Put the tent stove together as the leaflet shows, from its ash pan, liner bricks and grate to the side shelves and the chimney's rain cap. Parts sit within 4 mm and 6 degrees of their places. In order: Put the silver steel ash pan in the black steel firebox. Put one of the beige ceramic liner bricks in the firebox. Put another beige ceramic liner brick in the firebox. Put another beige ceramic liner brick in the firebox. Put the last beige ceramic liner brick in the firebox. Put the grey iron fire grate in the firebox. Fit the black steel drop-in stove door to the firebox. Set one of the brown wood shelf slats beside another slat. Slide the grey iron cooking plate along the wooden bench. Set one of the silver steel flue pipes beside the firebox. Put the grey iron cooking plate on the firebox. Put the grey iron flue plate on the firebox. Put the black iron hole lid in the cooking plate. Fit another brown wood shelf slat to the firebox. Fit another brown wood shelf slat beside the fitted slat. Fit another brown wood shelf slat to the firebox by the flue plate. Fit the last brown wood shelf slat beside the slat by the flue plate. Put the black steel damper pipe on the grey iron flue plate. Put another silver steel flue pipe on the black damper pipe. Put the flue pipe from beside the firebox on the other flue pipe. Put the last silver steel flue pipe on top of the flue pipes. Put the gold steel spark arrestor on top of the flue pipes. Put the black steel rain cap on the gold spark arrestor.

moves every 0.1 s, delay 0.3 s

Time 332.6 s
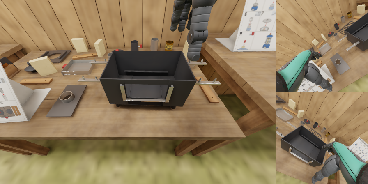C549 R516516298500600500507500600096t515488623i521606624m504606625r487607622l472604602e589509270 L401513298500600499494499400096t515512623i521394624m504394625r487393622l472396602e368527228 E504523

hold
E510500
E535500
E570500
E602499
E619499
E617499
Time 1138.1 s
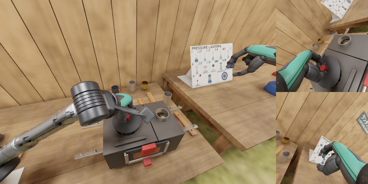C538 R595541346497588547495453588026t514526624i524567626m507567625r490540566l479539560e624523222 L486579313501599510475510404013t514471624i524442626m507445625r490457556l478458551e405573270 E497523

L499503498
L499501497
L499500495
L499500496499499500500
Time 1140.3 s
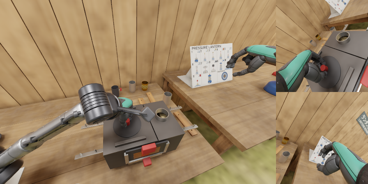C538 R595541346497588547495453588026t514526624i524567626m507567625r490540566l479539560e624523222 L486583312500600502477502403017t514474625i525440626m506443626r490457556l478458551e406575269 E497523

Lt501504500l500502504
Lt501499500r500502506l501502504
Lr500501505l500501504
Lr500501505l501500504
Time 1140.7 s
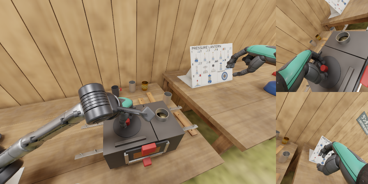C538 R595541346497588547495453588026t514526624i524567626m507567625r490540566l479539560e624523222 L486583312500600502477502403031t514479624i524432626m506433625r490458558l478459552e406575269 E497523

Lr500500502
Lr500500502
Ll500500501
hold
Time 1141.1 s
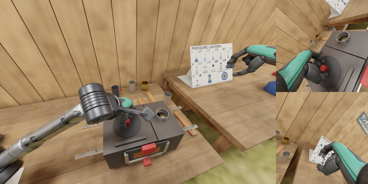C538 R594541346497588547495453588026t514526624i524567626m507567625r490540566l479539560e624523222 L486583312500600502477502403035t515478624i524428626m506429625r490460564l479461558e406575269 E497523

hold
Le495492503
Le488479506
Le484469508
Le484465508
Le485464507
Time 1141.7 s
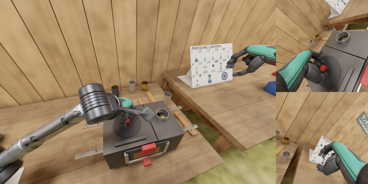C538 R594541346497588547495453588026t514526624i524567626m507567625r490540566l479539560e624523222 L486583312500600502477502403034t515478624i524428626m506429625r490460566l479461560e406574270 E497523

L500499500e487464505
Le490464504
Le492464503
Le493465503
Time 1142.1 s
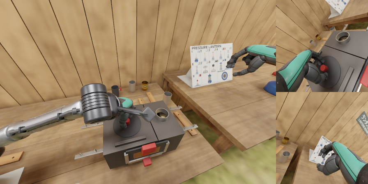C538 R595541346497588547495453588026t514526624i524567626m507567625r490540566l479539560e624523222 L486583312500600502477502403034t515478624i524428626m506429625r490460566l479461560e399561273 E497523

Le495468502
hold
hold
hold
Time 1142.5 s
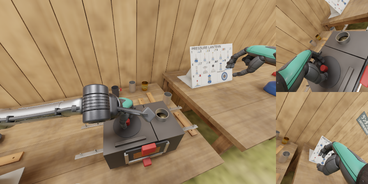C538 R594541346497588547495453588026t514526624i524567626m507567625r490540566l479539560e624523222 L486584313500600503477502403034t515478624i524428626m506429625r490460566l479461560e395546275 E497523

hold
L500496500
L500491499
L500485499
L501480499
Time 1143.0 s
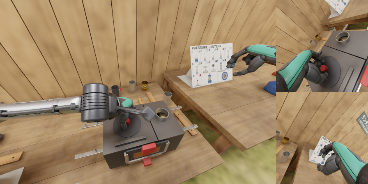C538 R595541346497588547495453588026t514526624i524567626m507567625r490540566l479539560e624523222 L486583312500600502477502403034t515478624i524428626m506429625r490460566l479461560e395542275 E497523

L501474500e502485502
L499470500
L492469501501500500500
L482471503502499500500
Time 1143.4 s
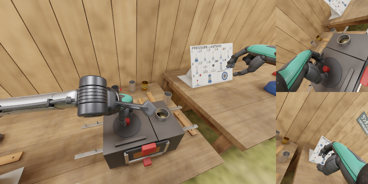C538 R595541346497588547495453588026t514526624i524567626m507567625r490540566l479539560e624523222 L486578312500600502477502403034t515478624i524428626m506429625r490460566l479461560e395540275 E497523

L467474506504497499500
L456478508506496499500
L447482510507496499500
L443484511507496499500e464499451
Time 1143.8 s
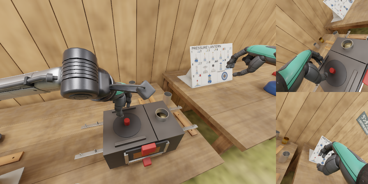C538 R594541346497588547495453588026t514526624i524567626m507567625r490540566l479539560e624523222 L483566313500600504477504403034t515478624i524428626m506429625r490460566l479461560e393534273 E497523

L441486512507495498500e468499447
L442486512508495498500e473500446
L442487511508495499500
L441488511508495500500
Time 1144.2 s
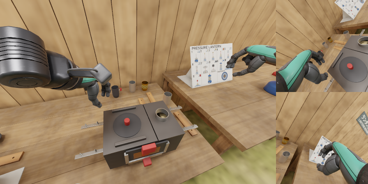C538 R595541346497588547495453588026t514526624i524567626m507567625r490540566l479539560e624523222 L462558317501599513483513402034t515478624i524428626m506429625r490460566l479461560e379533257 E497523

L441488511508495500500
L441487512508495500500
L441487512508495499500
L442488512508495499500
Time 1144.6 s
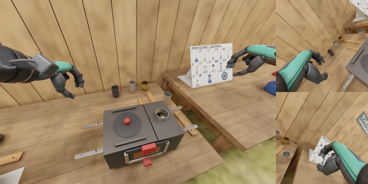C538 R595541346497588547495453588026t514526624i524567626m507567625r490540566l479539560e624523222 L439553323502597524490524403034t515478624i524428626m506429625r490460566l479461560e370534236 E497523

L443488511508495500500
L445488511507495500500
L450489510507496500500
L456491509506496500500
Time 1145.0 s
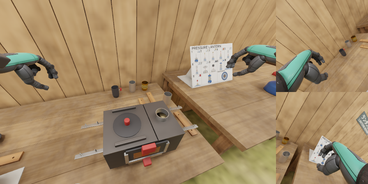C538 R595541346497588547495453588026t514526624i524567626m507567625r490540566l479539560e624523222 L414548328501594534497534406034t515478624i524428626m506429625r490460566l479461560e368533219 E497523

L463492507505497501500
L470493505504497501500
L482496503503498500500
hold
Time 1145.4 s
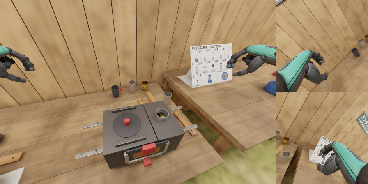C538 R595541346497588547495453588026t514526624i524567626m507567625r490540566l479539560e624523222 L393543333499590543502543410034t515478624i524428626m506429625r490460566l479461560e368533212 E497523

hold
hold
hold
hold
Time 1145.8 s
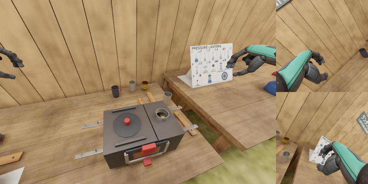C538 R595541346497588547495453588026t514526624i524567626m507567625r490540566l479539560e624523222 L385542334498588547504547412034t515478624i524428626m506429625r490460566l479461560e368533210 E497523

L500499500 B500502507
B500505518
B499509532
B498512544
B498515555
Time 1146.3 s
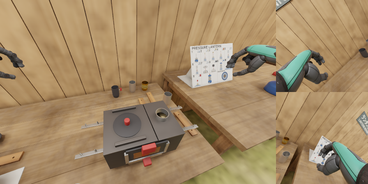C538 R594541346497588547495453588026t514526624i524567626m507567625r490540566l479539560e623523222 L385541334497589546504547412034t515478624i524428626m506429625r490460566l479461560e368533210 E497523

B498517565
B498519572
B497521578
B497522580
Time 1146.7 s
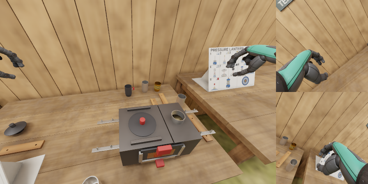C538 R594541346497588547495453588026t514526624i524567626m507567625r490540566l479539560e624523222 L385541334497589546504547412034t515478624i524428626m506429625r490460566l479461560e368533210 E497523

B497522581
B497521578
B497520573
B497518566
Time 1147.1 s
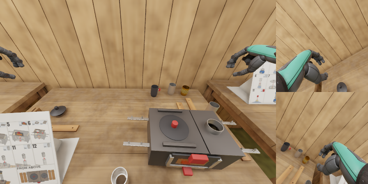C538 R594541346497588547495453588026t514526624i524567626m507567625r490540566l479539560e624523221 L385541334497589546504546412034t515478624i524428626m506429625r490460566l479461560e368533210 E497523

B498515557
B499512546
B499509534
B499505520
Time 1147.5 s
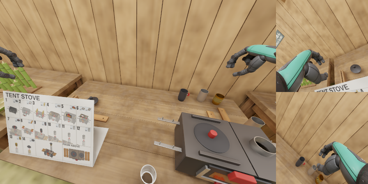C538 R595541346497588547495453588026t514526624i524567626m507567625r490540566l479539560e624523222 L385542334498588547505547412034t515478624i524428626m506429625r490460566l479461560e368533210 E497523

B500502510
B502503510
B503505521
B505508535
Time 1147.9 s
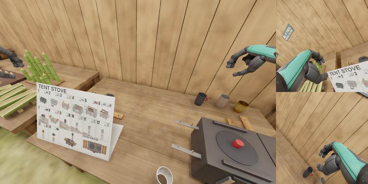C538 R595541346497588547495453588026t515526624i524567626m507567625r490540566l479539560e624523222 L385542334498588547505547412034t515478624i524428626m506429625r490460566l479461560e369533210 E497523

B507511548
B509514558
B509516567
B510517574
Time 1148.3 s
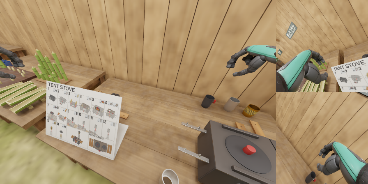C538 R594541346496588547495453588026t514526624i524567626m507567625r490540566l479539560e623523222 L385541334497589546504547412034t515478624i524428626m506429625r490460566l479461560e368533211 E497523

B510519579
B511519581
B510519580
B510518577
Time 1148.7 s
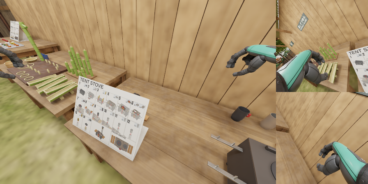C538 R594541346497588547495453588026t514526624i524567626m507567625r490540566l479539560e623523222 L385541334497589546504546412034t515478624i524428626m506429625r490460566l479461560e368533210 E497523

B509517572
B509515564
B508513554
B506510542
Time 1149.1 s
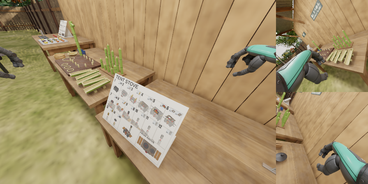C538 R594541346497588547495453588026t514526624i524567626m507567625r490540566l479539560e624523222 L385542334498589546505546412034t515478624i524428626m506429625r490460566l479461560e368532210 E497523

B504507530
B502504516
hold
hold
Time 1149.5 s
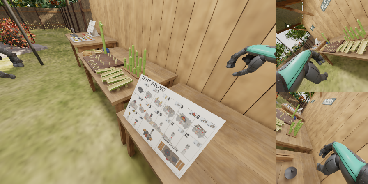C538 R595541346497588547495453588026t515526624i524567626m507567625r490540566l479539560e624523221 L385542334498589546505547412034t515478624i524428626m506429625r490460566l479461560e369533210 E497523

hold
hold
hold
R498509499498493500500t501496501i500504500m500504500
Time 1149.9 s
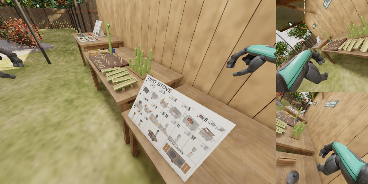C538 R595541346497588547495453588026t514526624i524567626m507567625r490540566l479539560e624523222 L385541334498588547504547412034t515478624i524428626m506429625r490460566l479461560e368533210 E497523

R497519498496484499500t501491501i500510500m500510500
R496528497494477499500t500487500i500513500m500514500
R494532497494472499500m500510500
R492536497494468498500
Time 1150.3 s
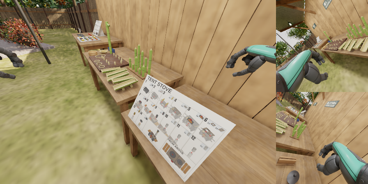C538 R594542345495589546492453588027t515526624i524568626m507568625r490540566l479539560e624523222 L385541334498588547505547412034t515478624i524428626m506429625r490460566l479461560e368533210 E497523

R491537497494467497500
R490537497494467496500
R491537497495467495500
R491538496495467494500
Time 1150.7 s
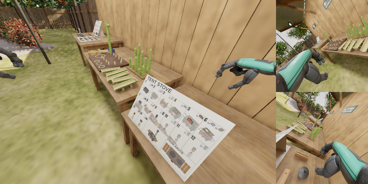C538 R592556344483592534459462583053t515513624i524581626m507581625r490540566l479539560e625528226 L385541334498588547504547412034t515478624i524428626m506429625r490460566l479461560e368533211 E497523

R491537496495467494500
R491537497496468493500
R490537497497468493500
R490537497498468492500
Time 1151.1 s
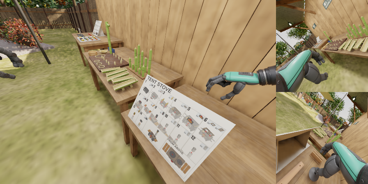C538 R588571342477596517423471558054t515513624i524581626m507581625r490540566l479539560e623540240 L385541334498588547504547412034t515478624i524428626m506429625r490460566l479461560e368533210 E497523

R490538496499467492500e478515535
R491538496500468492500e478511532
R491537496501468492500
R491537496502468492500
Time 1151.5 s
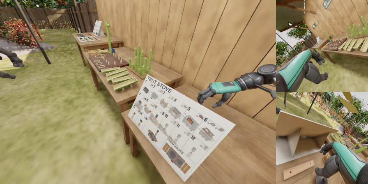C538 R584587340482598503403481518054t515513624i524581626m507581625r490540566l479539560e616551256 L385541334497588546505547412034t515478624i524428626m506429625r490460566l479461560e368533210 E497523

R492535496502469492500
R494530497502474493500
R496524498502480495500
R498513499501489498500
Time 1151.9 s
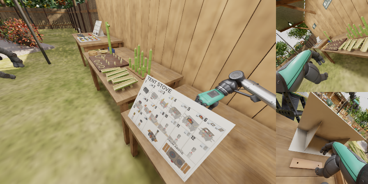C538 R581603339492600499404492473054t515513624i524581626m507581625r490540566l479539560e607556268 L385542334497588547505547412034t515478624i524428626m506429625r490460566l479461560e368533210 E497523

R500504499501496499500
hold
hold
R501508500
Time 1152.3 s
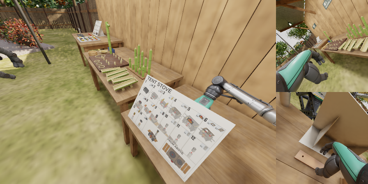C538 R579613338499600500416499446054t515513624i524581626m507581625r490540566l479539560e601559273 L385542334498589546504547412034t515478624i524428626m506429625r490460566l479461560e368533210 E497523

R502517500
R502525500
R501527500
R500525500499500500500
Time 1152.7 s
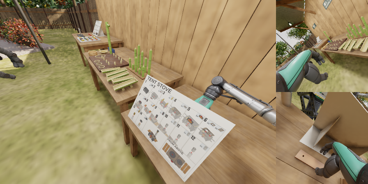C538 R579614338500600501416500446054t515513624i524581626m507581625r490540566l479539560e601559273 L385542334498588547504547412034t515478624i524428626m506429625r490460566l479461560e368533211 E497523

R500521500
R499516500
R500511500
R500505500
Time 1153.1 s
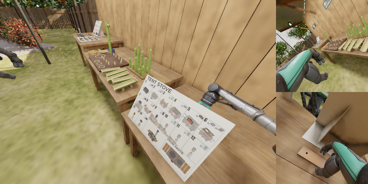C538 R580625338500600500416500446054t515513624i524581626m507581625r490540566l479539560e598562274 L385542334498589546504547412034t515478624i524428626m506429625r490460566l479461560e368533210 E497523

hold
hold
hold
hold
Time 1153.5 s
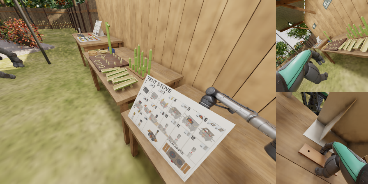C538 R580630338500600499416499446054t515513624i524581626m507581625r490540566l479539560e595564275 L385542334498588547504547412034t515478624i524428626m506429625r490460566l479461560e368533210 E497523

hold
R500500501
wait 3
Rt500506500i500495500m500495500
hold
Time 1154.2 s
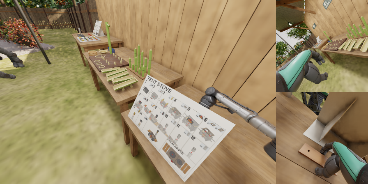C538 R580630338500600499416500446054t515513624i524581626m507581625r490540566l479539560e595564275 L385542334498588547504547412034t515478624i524428626m506429625r490460566l479461560e368533210 E497523

Ri500495500m500495500
Rt500504500i500495500m500495500
Rt500503500i500494500m500495500
Rt500503500i500494500m500495500
Rt500499500i500497500m500495500
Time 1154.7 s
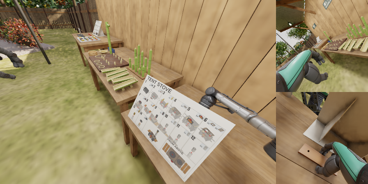C538 R580630338500600499416500446044t515518624i524576626m507576625r490540566l479539560e595564275 L385542334498588547504547412034t515478624i524428626m506429625r490460566l479461560e368533210 E497523

Rt501506499i499496499m500497499
Rt502522495i499490497m499491497r500500498l500501498
Rt504536488i498483495m499486494r500500497l501500497
Rt504539486i498481494m499483493l501500497
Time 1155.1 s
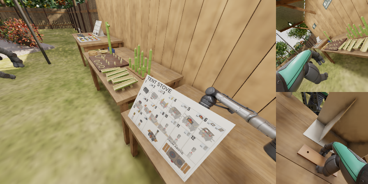C538 R580630338500600499416500446038t515519624i524571626m507571626r490540566l479539560e595564275 L385542334498588547504547412034t515478624i524428626m506429625r490460566l479461560e368533210 E497523

Rt504539486i498480494m499482493r500500497l501501497
Rr500500497l501500497
R500499500l500500498
Rm500482493r500500497l500500498
